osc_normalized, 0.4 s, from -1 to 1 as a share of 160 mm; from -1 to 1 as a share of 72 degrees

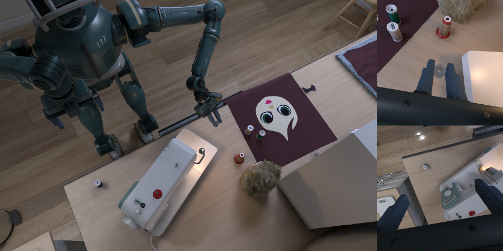R 405 -97 516, 0 0 -100, 0 100 0, 110. L 486 371 141, 69 18 -70, 27 -96 1, 19. Camera 841 -11 1208, -34 22 -91, 49 87 3

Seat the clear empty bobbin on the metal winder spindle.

[0.000, 0.000, 0.000, 0.000, 0.000, 0.000, -1.00, 0.085, -0.283, 0.514, -0.001, 0.001, -0.122, 0.74]
